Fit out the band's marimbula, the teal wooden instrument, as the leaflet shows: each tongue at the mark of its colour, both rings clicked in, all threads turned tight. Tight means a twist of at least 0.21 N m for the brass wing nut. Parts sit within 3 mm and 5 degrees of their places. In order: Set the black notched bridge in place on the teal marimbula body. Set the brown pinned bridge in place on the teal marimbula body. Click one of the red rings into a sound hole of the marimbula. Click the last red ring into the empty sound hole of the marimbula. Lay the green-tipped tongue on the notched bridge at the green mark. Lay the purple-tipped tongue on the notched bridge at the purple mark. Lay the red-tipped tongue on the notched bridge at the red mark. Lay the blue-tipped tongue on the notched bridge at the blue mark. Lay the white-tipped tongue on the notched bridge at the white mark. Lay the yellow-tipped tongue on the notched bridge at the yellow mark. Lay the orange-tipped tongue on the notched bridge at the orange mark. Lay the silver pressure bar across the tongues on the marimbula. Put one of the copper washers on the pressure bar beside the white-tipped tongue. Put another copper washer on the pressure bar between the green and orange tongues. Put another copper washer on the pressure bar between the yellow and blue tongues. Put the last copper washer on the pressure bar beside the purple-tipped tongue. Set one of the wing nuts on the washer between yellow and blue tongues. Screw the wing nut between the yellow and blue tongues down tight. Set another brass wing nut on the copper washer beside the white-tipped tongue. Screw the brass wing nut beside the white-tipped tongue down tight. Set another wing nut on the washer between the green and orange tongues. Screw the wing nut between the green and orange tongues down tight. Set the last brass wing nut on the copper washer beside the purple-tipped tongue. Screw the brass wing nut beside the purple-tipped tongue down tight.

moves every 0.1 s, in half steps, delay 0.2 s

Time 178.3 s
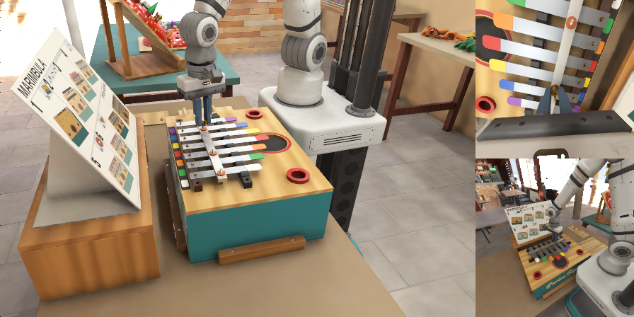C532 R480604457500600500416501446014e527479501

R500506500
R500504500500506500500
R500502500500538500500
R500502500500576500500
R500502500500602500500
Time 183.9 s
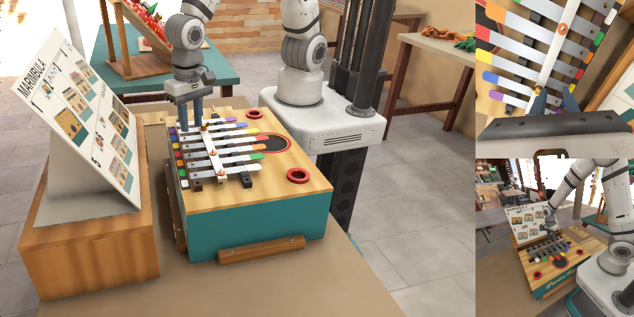C532 R471603453501600500430501428032e522481498

R542500512502474501500
R551500492502474501500
R549498475500474500500
R535500462501474498500
R515500460501472498500
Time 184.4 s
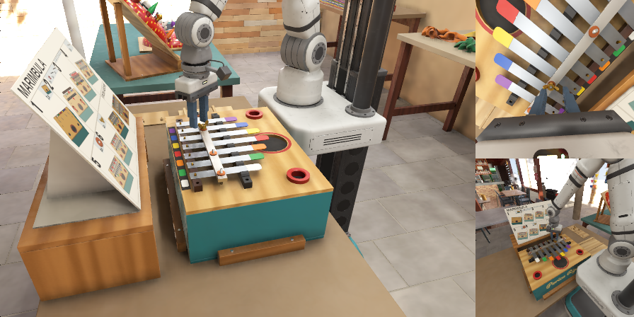C532 R480603456500600500449500414032e528479500

R490502465498474499500
R473500475498474499500
R458500493500474500500
R456500510500474500500
R466500524499474502500
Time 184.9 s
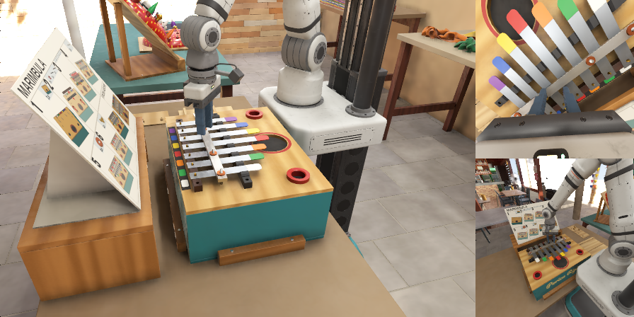C532 R479603448501600501471501404032e525481495

R485500535499474502500
R510500535500472500500
R529498530500472500500
R547498519500474500500
R551500508500476500500
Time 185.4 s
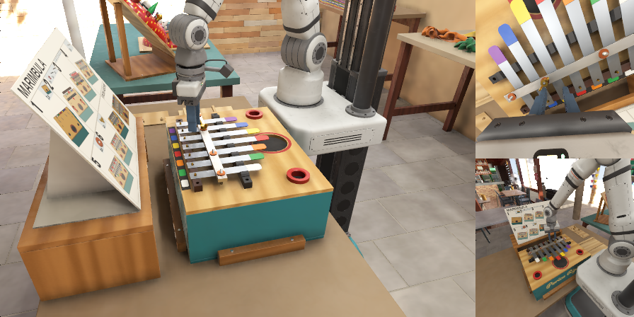C532 R475603455501600500494500400031e525479499

R524508507500484500500
R488514509
R479512509
hold
R500500500
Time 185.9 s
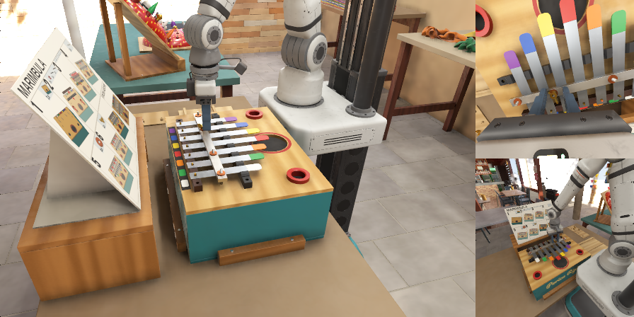C532 R480605457500600500508500400032e527479500

hold
hold
hold
R500500500500500500468
R500500500
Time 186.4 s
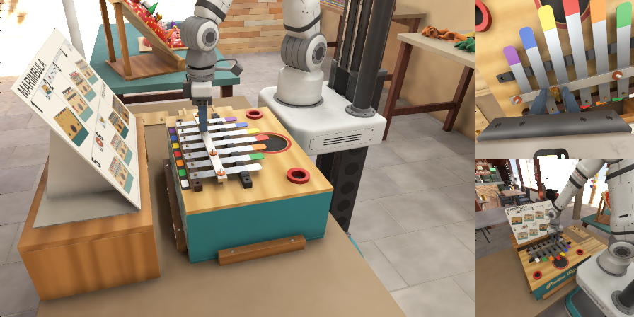C532 R480605457500600500508500400032e526479500

hold
hold
hold
hold
hold
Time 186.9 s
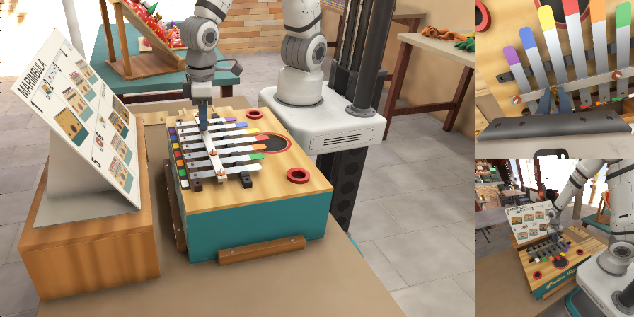C532 R480606457500600500508500400013e526479500

hold
R500500500500510500500
R500500500500530500500
R500500500500556500500
R500500500501584498500
R500500500501602498500
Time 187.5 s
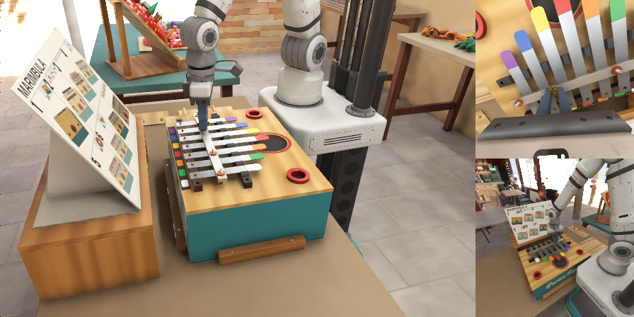C532 R480606457500600500488500401013e526479500

R500500500501610498500
R500500500502604501500
R500500500502596501500
R500500500500588500500
R500500500500586500500
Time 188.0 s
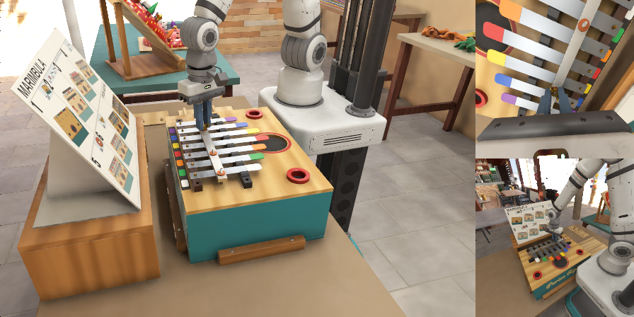C532 R480606457500600500415500447013e526479500

R502498501500584500500
R502498501500584500500
R502498501501584498500
R502498501499586497500
R502498501498586499500
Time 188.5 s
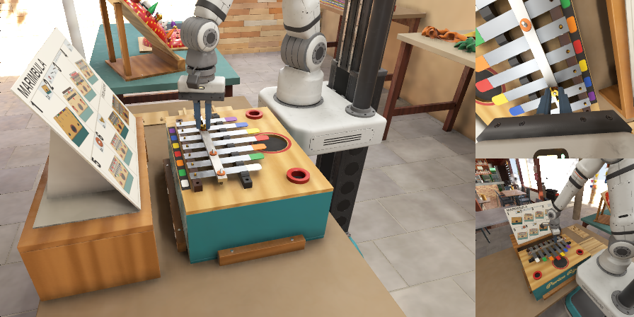C532 R480606457500600501402500518013e526479500

R502498501500586500500
R502498501500574500500
R502498501501554498500
R502498501501538498500
R502498501500532500500
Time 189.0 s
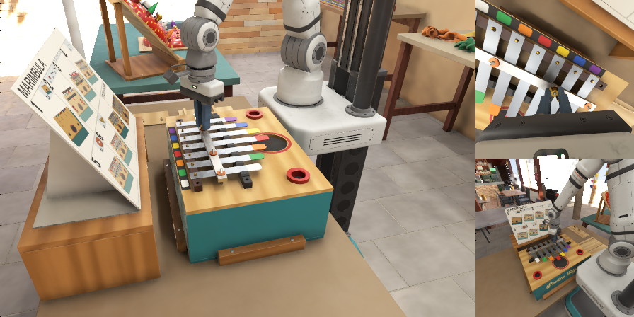C532 R480606457500600500432500573013e526479500

R502498501500530500500
R502498501500530500500
R502498501500530500500
R502498501500530500500
R502498501498530499500
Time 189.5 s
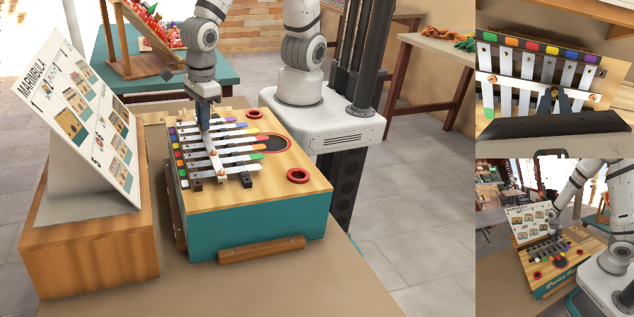C532 R480606457500600501452499588013e526479500

R502498501498532499500
R502498501500532500500
R502498501500530500500
R502498501500530500500
R502498501500532500500
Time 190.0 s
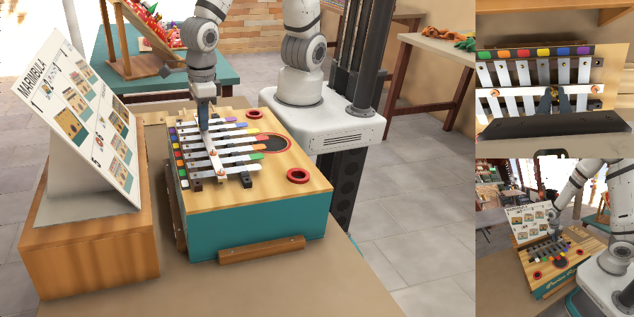C532 R480606457500600500474500597013e526479500

R502498501500532500500
R500500500500490500500
hold
hold
hold
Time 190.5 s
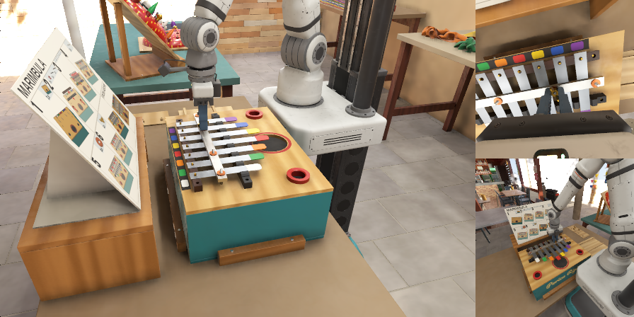C532 R480606457500600500480500598013e526479500

hold
R500500500500498500515
hold
hold
hold
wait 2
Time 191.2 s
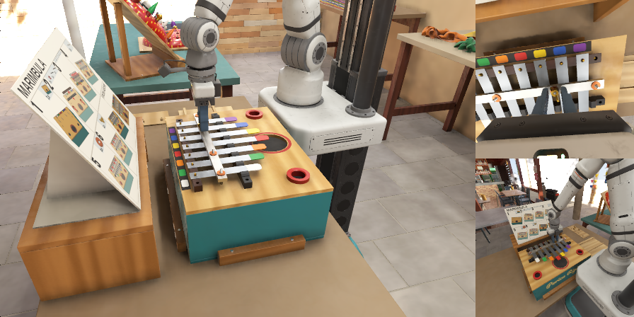C532 R480606457500600500479500598028e526479500

R500488500
R500470500
R491452511
R476440530
R453448556
R431470583
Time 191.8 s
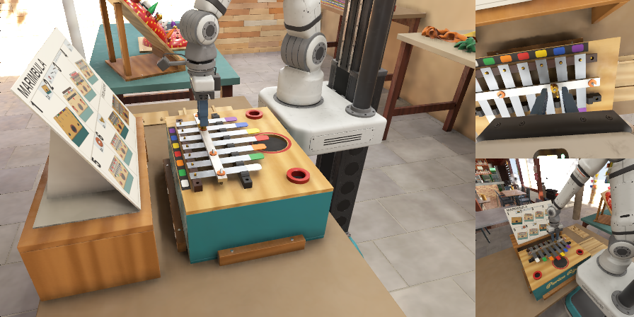C532 R479599459500600500479500598028e530477505

R416496600
R411512606
R411522606
R412528607
R412534607
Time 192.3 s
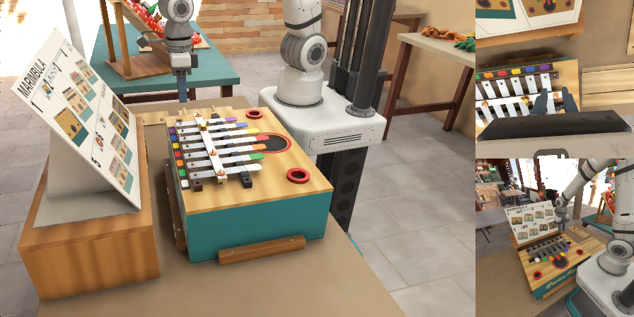C532 R460595481500600500479500598028e523477512

R413536605
R413540602
R414544603
R414546603
R415548602
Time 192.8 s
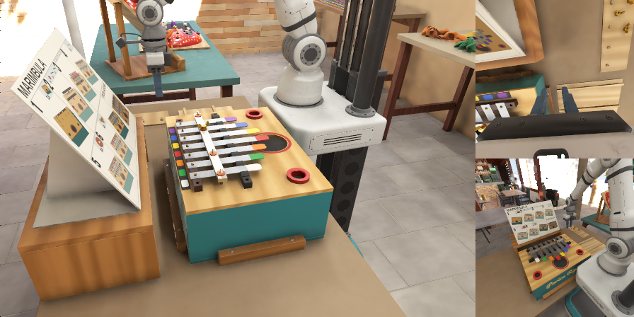C532 R439603508501600500479501598028e505484519

R416550600
R416554600
R416558600
R417560598
R421562596
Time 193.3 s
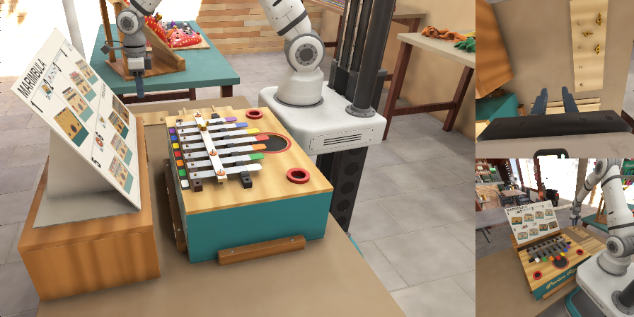C532 R418616534501600500479500598028e486498530

R424566590501498503500
R434566577
R447564562
R465556542
R480550523
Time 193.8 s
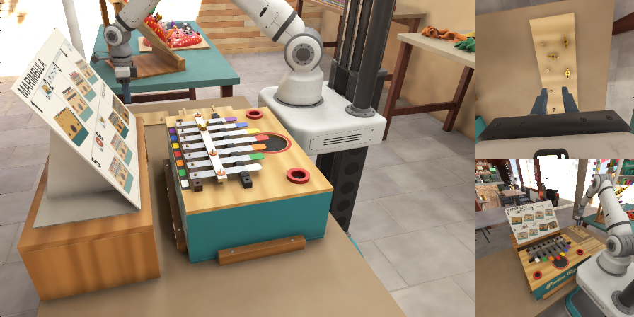C532 R400631557500600499478501598028e471518542

R491536509
hold
hold
hold
hold
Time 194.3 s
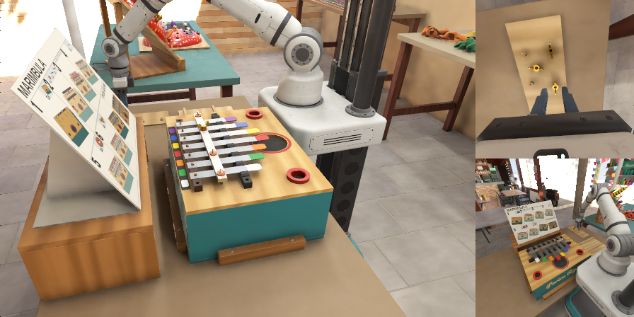C532 R397640562500600500478500598028e467524544

R500504500500502500500
R502510501
R505518503500504500500
R507524504501506498500
R505528503
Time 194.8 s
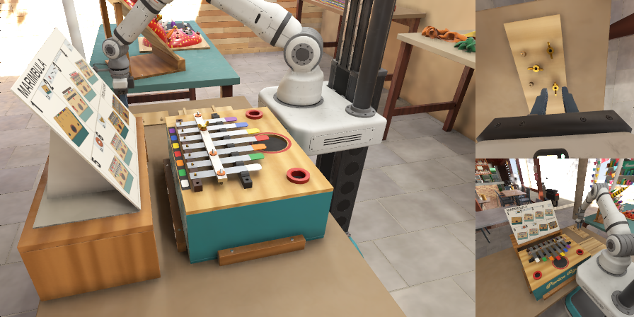C532 R397642562500600500480500598028e467525544

R502528501
R500524500
R500518500
hold
hold
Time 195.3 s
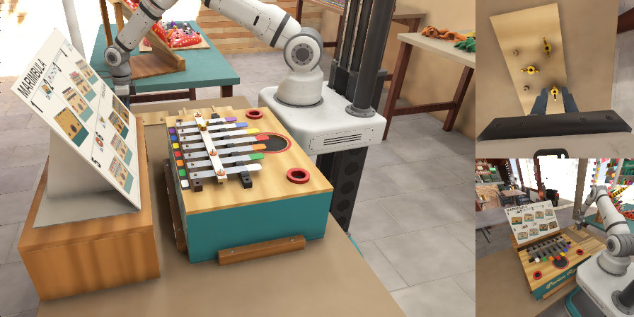C532 R397648562500600500482500598028e465529545

hold
hold
hold
R500500500500500500472
hold
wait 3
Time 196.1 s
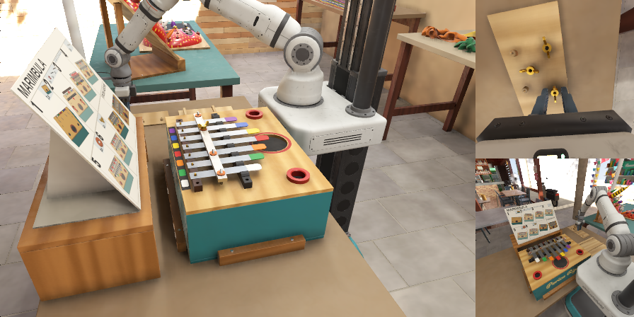C532 R397649562500600500482500598016e465529545

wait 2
R500498500
R500488500
R500472500
R505452491
R515432477500498500500
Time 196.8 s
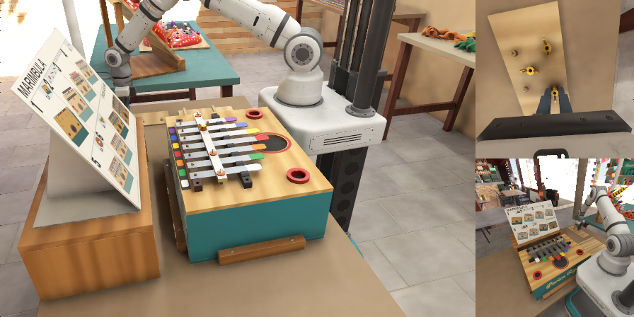C532 R397647562500600500482500598014e465527545

R531422453500494500500
R546420430498488499500
R557428411498484499500
R563434400500482500500
R568442396500480500500
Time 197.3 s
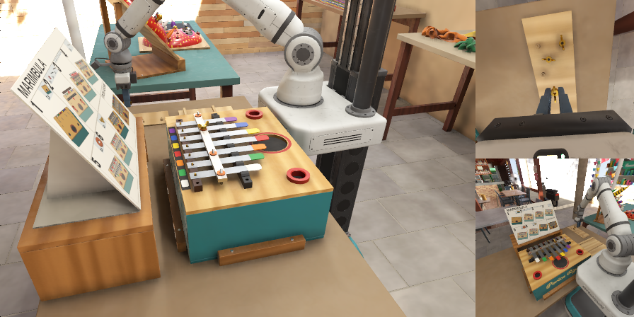C532 R404630551500600500476500597014e475510536

R569446394498480499500
R569450394498480499500
R569454394499480497500
R570456392499480497500
R571458391498480499500
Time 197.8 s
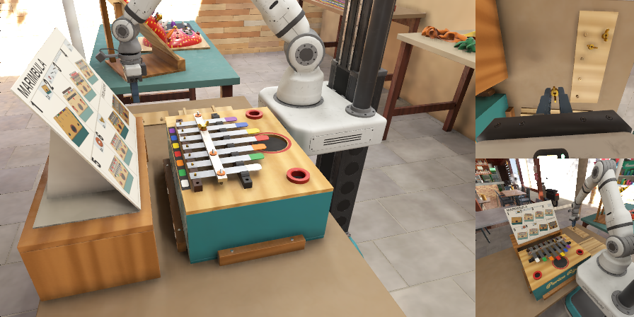C532 R421616524499600500460500592014e491494522

R571460391500480500500
R572462389500480500500
R570464388499480497500
R570466388498480499500
R570468388498480499500
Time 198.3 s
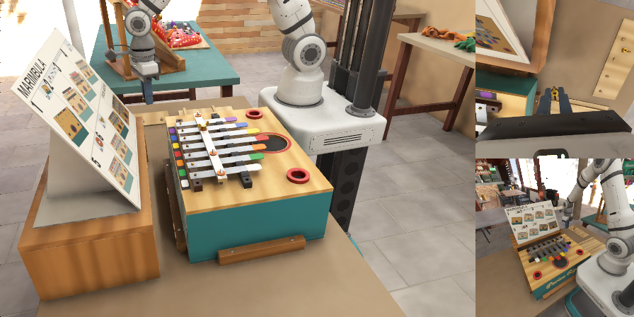C532 R438606496499600501444499583014e506485511

R572468389498480499500
R573470387499480497500
R573472387498480499500
R574474385498480499500
R571476386498480499500
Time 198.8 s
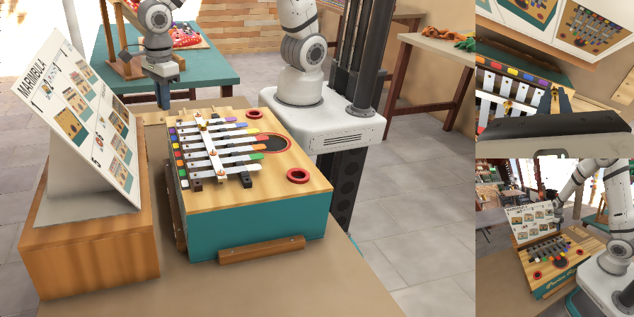C532 R456598468500600501431499572014e519481503

R572480384498480499500
R574484385498480499500
R575486384500478500500
R574488385501478498500
R571496386499480497500
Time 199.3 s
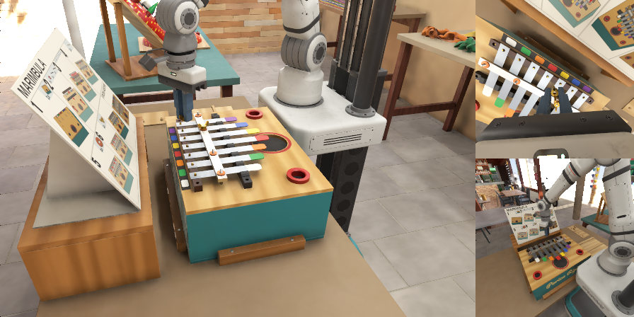C532 R473593439499600500419499559014e526481493

R569506390498482499500
R561518404498486499500
R551530421
R532538447498496499500
R516540472
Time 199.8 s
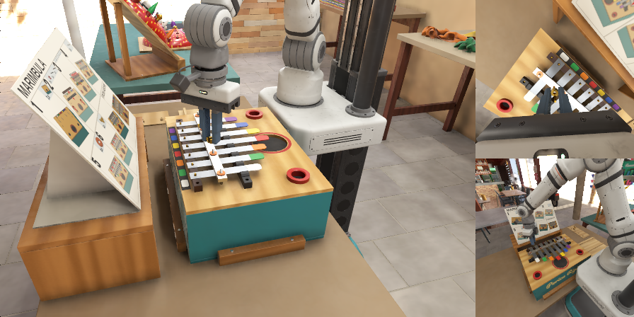C532 R490594412500600501411499546014e528487479

R505530491
R500516500
R500504500
hold
hold
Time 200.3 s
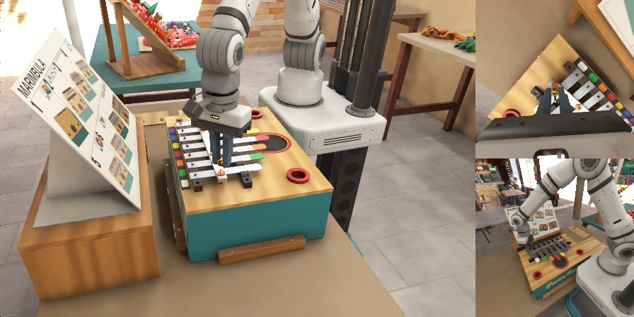C532 R493601407500600500410500545014e528489474

R498502499
R498506499
R498508499
R500510500
R500510500
R500510500
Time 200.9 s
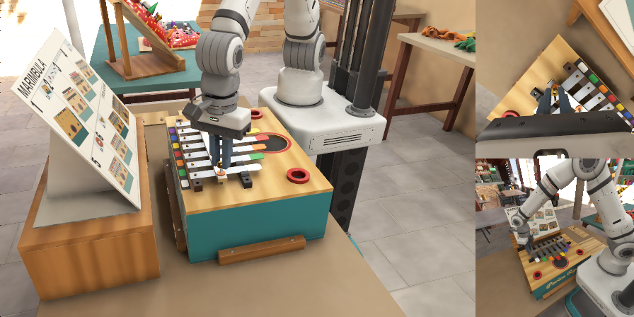C532 R492602406500600500410500545014e527490473

R499508502
R501508503
R500508500
R500504500502506501500
R500502500500540500500
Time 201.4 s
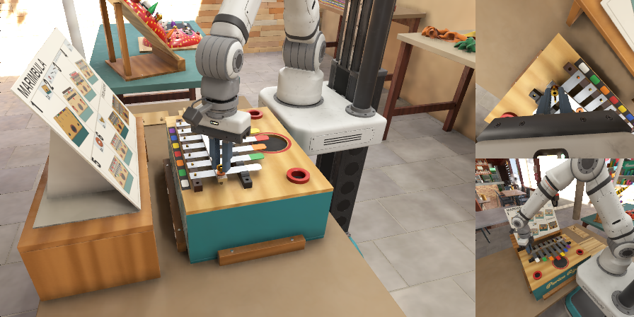C532 R493604407500600500410500545014e527491473

R500502500500576500500
R500502500500602500500
R500500500500614500500
R500500500500618500500
R500500500500612500500
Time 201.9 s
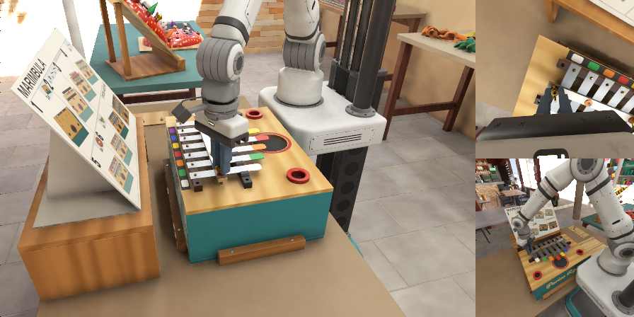C532 R493605407500600500447500585014e527491472

R500500500500572500500
R500500500500530500500
hold
hold
R500500500500500500518
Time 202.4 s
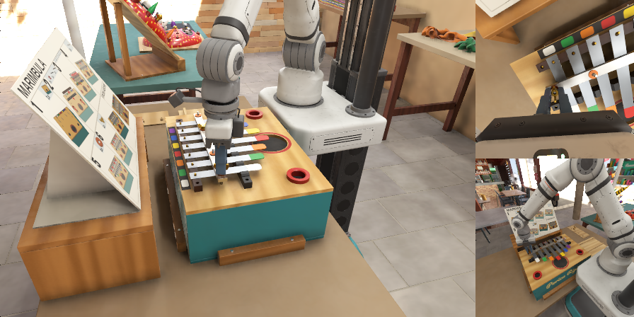C532 R493605407500600500508500600014e527491472

hold
hold
hold
R500500500
hold
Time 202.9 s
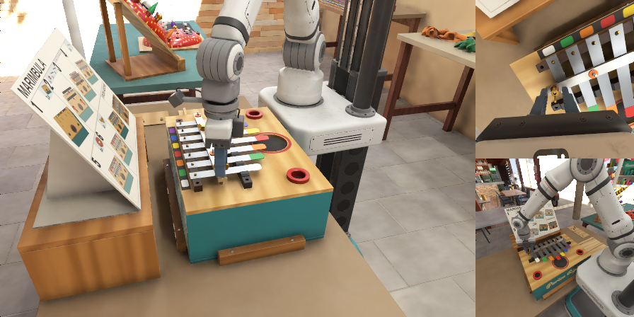C532 R493605407500600500508500600032e527491472

R500498500
R500490500
R497482501
R486486508
R474494518500498500500
R468500528500488500500
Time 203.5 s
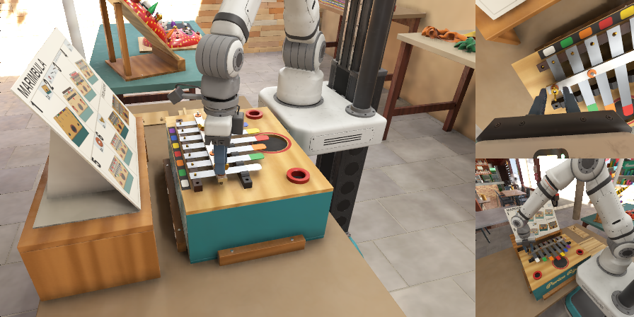C532 R492602407500600500508500600032e527490474

R477500533500476500500
R497500535500470500500
R516500532500470500500
R533500523500470500500
R542498510500470500500
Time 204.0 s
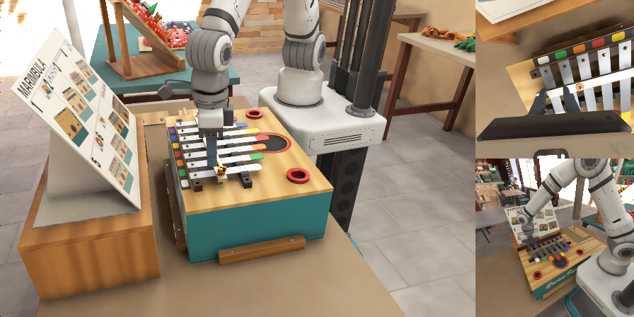C532 R489603415500600500489500599032e526488478

R541500493502470501500
R529500477500470500500
R504500464501470498500
R486500460501470498500
R466500463500470500500
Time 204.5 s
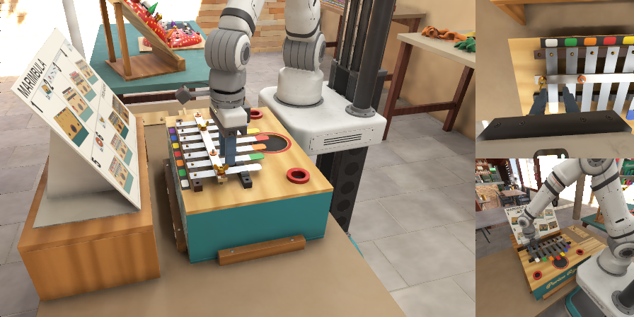C532 R495602412500600500464499593031e529487477

R455500470497470501500
R450500488497470501500
R456502505500470500500
R473500524500470500500
R489500535499470502500
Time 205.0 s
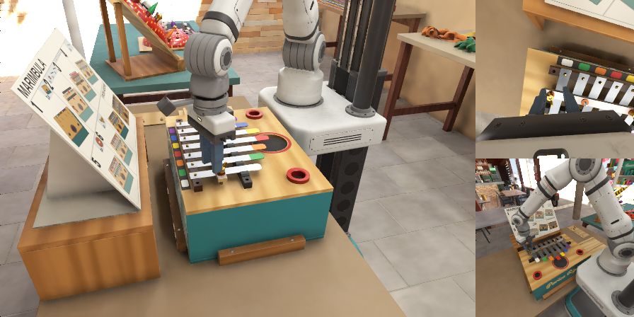C532 R486603407500600500440500580033e524491473

R511498541499470502500
R529498535502470501500
R538500519502470501500
R537500500500470500500
R527500476501470498500
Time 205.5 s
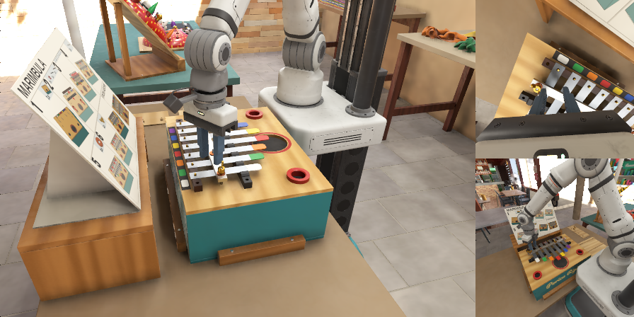C532 R489603415500600500421500562031e526488478

R515500460501470498500
R496500450500470500500
R481500448500470500500
R466500458498470499500
R462502478500470500500
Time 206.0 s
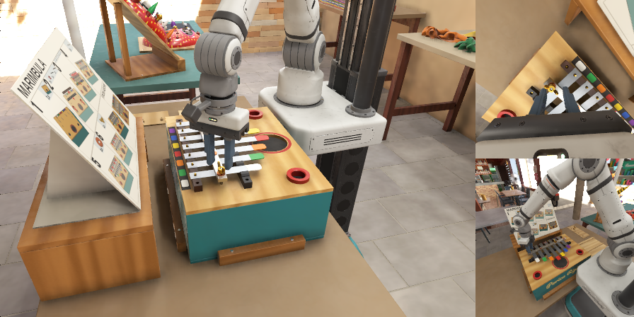C532 R490603405500600501408499538032e526491472

R465500505500470500500
R473500524499470502500
R485500540499470502500
R502498545500470500500
R520500539500470500500
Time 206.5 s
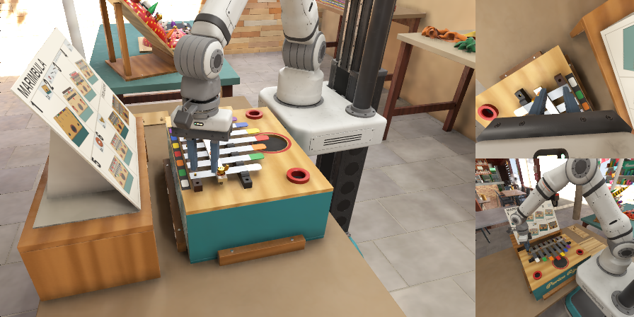C532 R483603407500600500401500513032e523492473

R530500519500470500500
R537500496502470501500
R536500477502470501500
R528500458500470500500
R513500448501470498500
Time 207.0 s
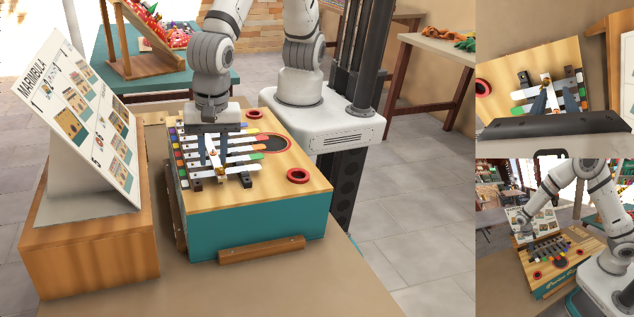C532 R490603409499600500401499486031e526490475

R497500448499470497500
R481500460498470499500
R470500483497472501500
R462500502499472502500
R467500523500470500500
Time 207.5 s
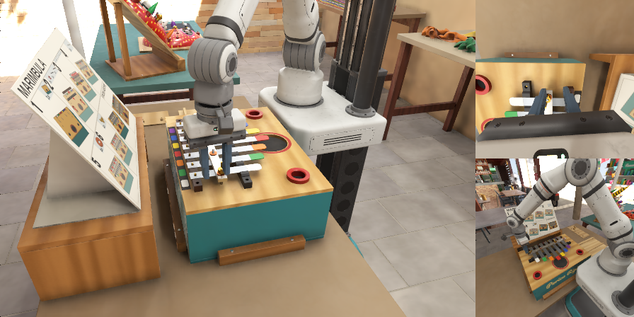C532 R488603400500600500408500460032e524494468

R475500536500470500500
R493500542500470500500
R513500535500470500500
R531498518500470500500
R545500502502470501500
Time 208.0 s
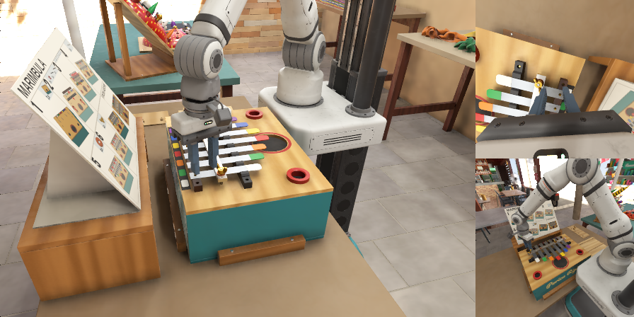C532 R485603407500600500422500438031e523492473

R547500481500470500500
R543502472500472500500
R522508489500482500500
R498514515
R488510521
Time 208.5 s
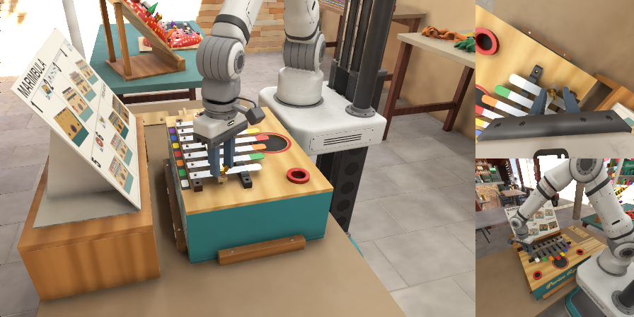C532 R494604404500600500439500421032e527491471

hold
hold
hold
R500500500500500500468
R500500500
hold
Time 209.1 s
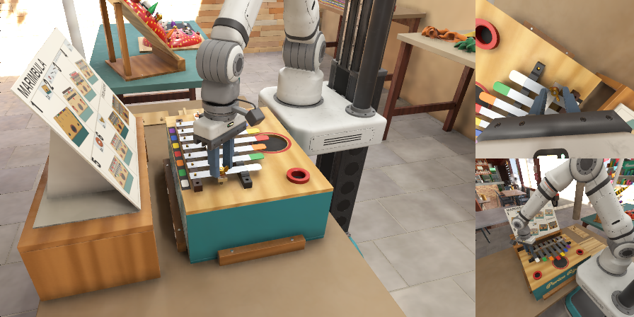C532 R492605407500600500439500421032e527491472

hold
hold
hold
R500500500500502500500
R500500500500518500500
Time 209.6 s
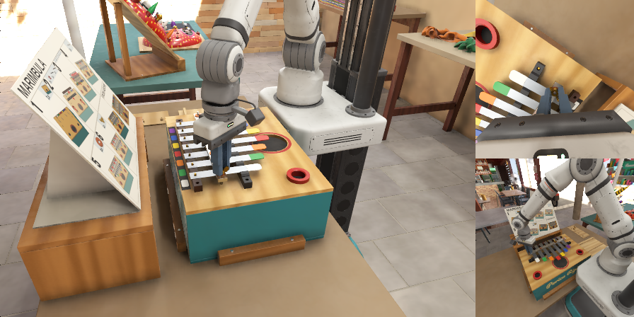C532 R493605407500600500439500421013e527491472

R500500500500540500500
R500500500500568500500
R500500500500590500500
R500500500500600500500
R500500500500600500500
